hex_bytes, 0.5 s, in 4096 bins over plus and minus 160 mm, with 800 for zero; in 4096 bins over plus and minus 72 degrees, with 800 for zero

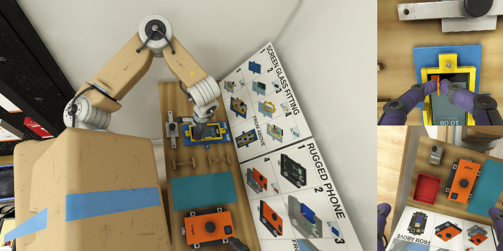R 186 489 -102, 0 100 0, -36 0 93, 126, tips 0 -74 146, 0 74 147. L 123 755 342, 2 100 -2, -13 2 99, 0, tips 0 6 146, 0 -9 146. Base. Camera 792, 11 89 45, 99 -12 0

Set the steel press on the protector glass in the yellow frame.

800800800800800800000800800800800800800800800800800800800D8380089580380079A804800800800
